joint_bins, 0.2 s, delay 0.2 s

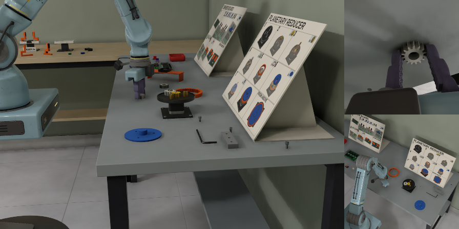R joints -14 36 -3 122 -2 25 25, 477 85 16, 1 0 -100, -40 -92 0, 33. Torso joints 416. Camera 469 -1267 349, 8 95 -29, 100 -9 -2

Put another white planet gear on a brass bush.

129 125 128 128 127 132 126 0 128
